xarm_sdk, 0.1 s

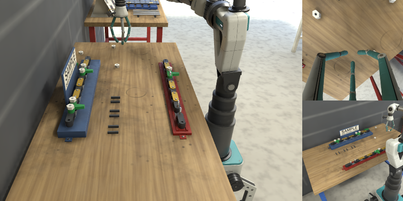R 533 -365 74, -1 1 -100, 17 -99 -1, 38, tips 0 -25 200, 22 12 200, -22 13 199. Base. Camera 486 1226 666, -7 -84 -53, -100 7 3
arm.set_servo_cartesian([532.8, -365.1, 74.1, -179.3, 0.3, 9.8])
arm.set_gripper_position(185)
arm.move_thumb(0.0, -25.1, 199.8)
arm.move_index(22.4, 12.5, 199.8)
arm.move_middle(-21.8, 13.2, 199.5)
base.move(0.0, 0.0, 0.0)

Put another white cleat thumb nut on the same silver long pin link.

arm.set_servo_cartesian([569.2, -420.0, 64.1, -179.9, 0.0, 30.6])
arm.move_index(22.5, 12.6, 199.7)
arm.move_middle(-21.2, 13.6, 199.4)
base.move(0.0, -0.1, 0.0)
